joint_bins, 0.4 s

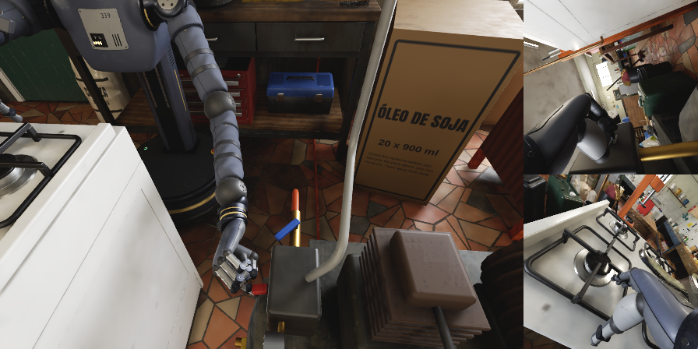R joints 91 9 -67 82 52 -98 62, 610 22 917, 0 0 -100, 100 0 0, 96, tips 15 -12 123, 21 106 124, 4 106 125, -13 107 122, -28 104 102. L joints 41 27 -8 45 -5 0 -39, 778 535 697, 62 74 -26, -78 57 -25, 0, tips 21 -44 80, 18 -47 124, 6 -44 74, -10 -40 66, -22 -38 60. Torso joints 482. Camera 969 589 1229, -68 -10 -73, -10 99 -4

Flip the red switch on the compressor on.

128 128 128 128 128 128 128 255 128 128 128 128 128 128 128 128 128 128 128 128 128 128 128 128 134 122 140 132 118 132 0 128 128 128 128 128 128 128 128 128 128 128 128 128 128 128 128
